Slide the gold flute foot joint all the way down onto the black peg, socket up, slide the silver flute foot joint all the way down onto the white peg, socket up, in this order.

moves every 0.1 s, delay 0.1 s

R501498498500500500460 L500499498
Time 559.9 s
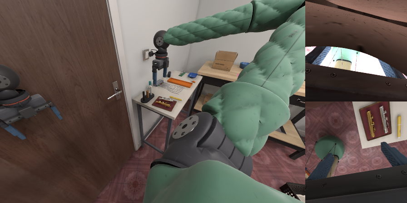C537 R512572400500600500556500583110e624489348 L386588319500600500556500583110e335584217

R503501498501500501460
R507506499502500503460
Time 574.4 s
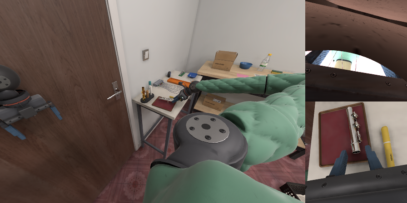C537 R544633426441576528543500591042e656541325 L385588320500600500556500583110e334585216

R497503501
hold
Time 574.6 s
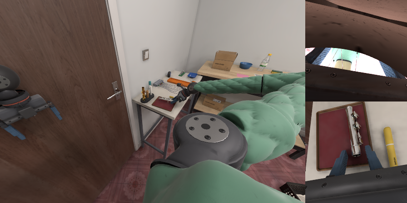C537 R542635427441576528543500591042e655542328 L385588319500600500556500583110e334585216

hold
R500498498
R500498498500500500473
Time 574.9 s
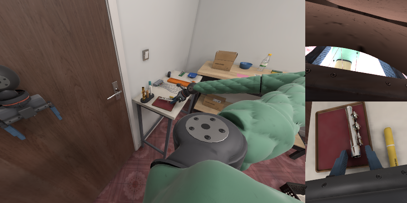C537 R542636427441576528543500590042e654542329 L385588319500600500556500583110e334585216

R500498499
hold
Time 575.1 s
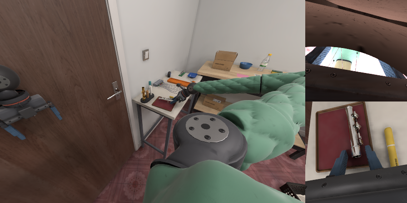C537 R542636427441576528543500590042e654541329 L385588320500600500556500583110e334585217

hold
hold
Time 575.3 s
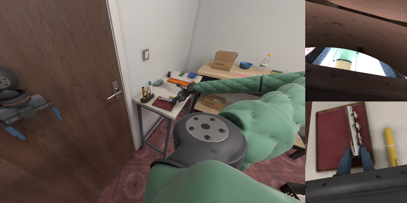C537 R542636427441576528543500590021e654542329 L385588320500600500556500583110e334585217

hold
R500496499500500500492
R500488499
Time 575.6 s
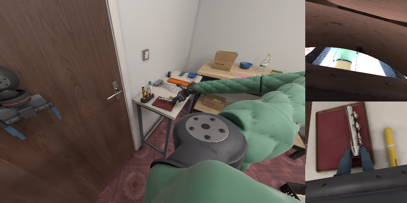C537 R542635427441576528543500590021e654542329 L385588320500600500556500583110e334585217

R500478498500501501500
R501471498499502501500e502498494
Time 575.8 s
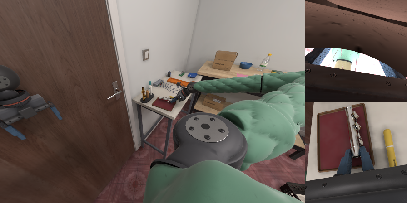C537 R542633427441576527543500590021e654541328 L385588319500600500556500583110e334585216

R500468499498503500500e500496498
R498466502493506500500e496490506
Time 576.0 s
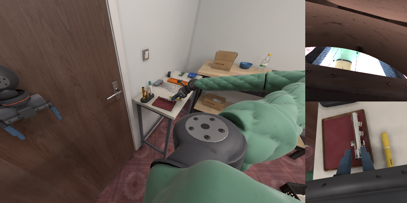C537 R542626427442576528545501590022e655539326 L385588319500600500556500583110e334584217

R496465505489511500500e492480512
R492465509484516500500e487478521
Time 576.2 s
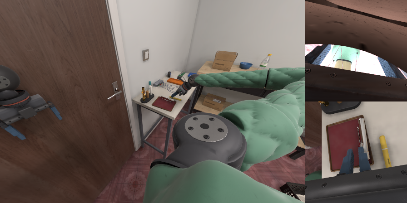C537 R541620428443578526549507587013e655538326 L385588320500600500556500583110e334585217

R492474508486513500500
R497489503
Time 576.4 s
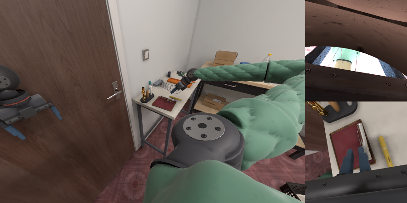C537 R539612431446581523560517579013e653532328 L385588320500600500556500583110e334585217

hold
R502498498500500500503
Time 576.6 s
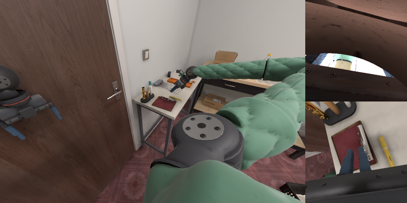C537 R539611431447582522561519577013e652531330 L385588320500600500556500583110e335584216

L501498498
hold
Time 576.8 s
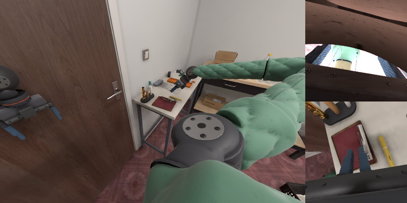C537 R539611431447582522561519577016e652531330 L385588319500600500556500583110e334584217

R500499499500500500526 L500499499
R501501499502500500500
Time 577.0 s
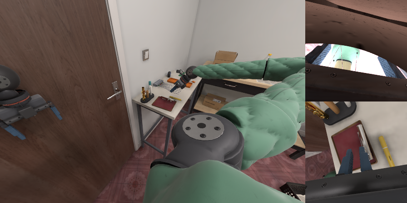C537 R539611431447582522561519577026e652530330 L385588320500600500556500583110e334585217

R503505498504499501500
R506511497506498501500
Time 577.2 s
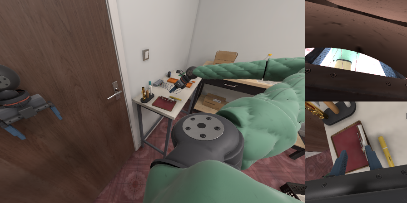C537 R539612431447581523561518577042e652530330 L385588320500600500556500583110e334585216

R509516497509497502500
R510521497511496502500
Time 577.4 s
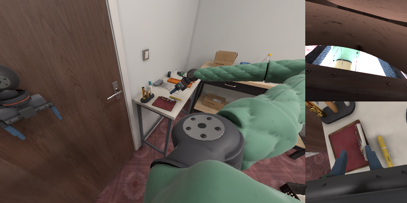C537 R541615431446580526560515579042e653531328 L385588319500600500556500583110e334584217

R510523498511496502500 L500499498
R508524498510497502500
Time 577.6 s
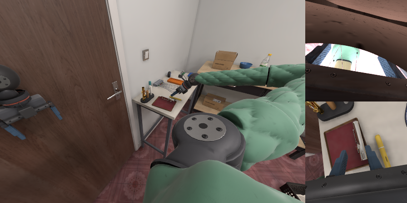C537 R543621430443576531557509582042e654534326 L385588320500600500556500583110e334584217

R506525499509498502500
R503523500507498501500
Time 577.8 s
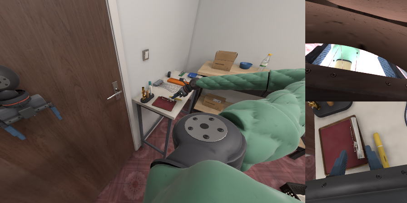C537 R544626430442573535555504583042e655537324 L385588319500600500556500583110e334585217

R501520501504499500500
R500514501
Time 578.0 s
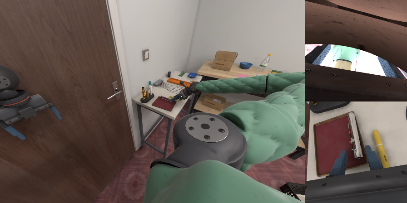C537 R545632431441571537554500584042e656540324 L385588320500600500556500583110e334585217

R499508500
R499503499
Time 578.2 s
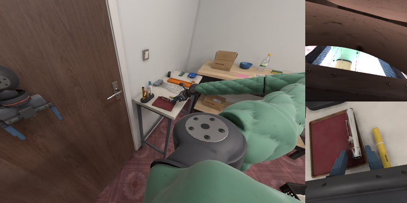C537 R545635431441571538554500584042e655540326 L385588319500600500556500583110e334585216

hold
hold
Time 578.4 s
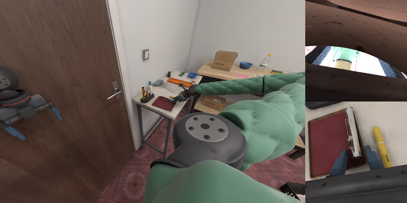C537 R545635431441571538554500584042e655540327 L385588319500600500556500583110e334585216

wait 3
R499498499
hold
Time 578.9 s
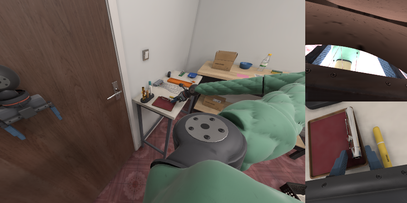C537 R544635431441571538554500584042e655540327 L385588319500600500556500583110e334585217

hold
hold
R500498499500500500473
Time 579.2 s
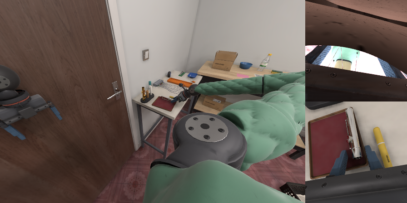C537 R544635431441571538554500584042e655540327 L385588319500600500556500583110e334585216

hold
hold
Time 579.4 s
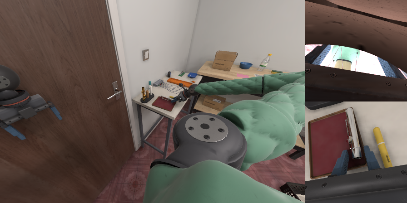C537 R544635431441571538554500584026e655540327 L385588319500600500556500583110e334585217

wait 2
R501499498500500500493
R501493498
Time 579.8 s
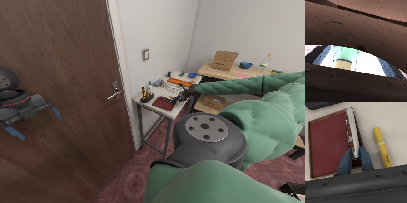C537 R544635431441571538554500584021e655540327 L385588319500600500556500583110e334585217

R501483498
R500474499e502500495
